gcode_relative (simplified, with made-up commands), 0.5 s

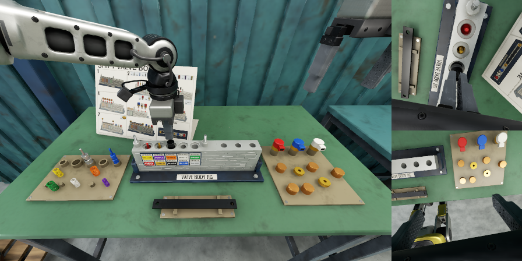R 350 -307 333, 0 0 -100, 0 -100 0, 110. L 456 19 158, 0 0 -100, 99 -12 0, 5. Base. Head -8 40. Camera 124 -11 441, 76 -10 -64, -13 -99 0

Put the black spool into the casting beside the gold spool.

T2 G91 G1 X-0.1 Y0.0 Z-31.8 A0.0 B0.0 C0.0 S0.0
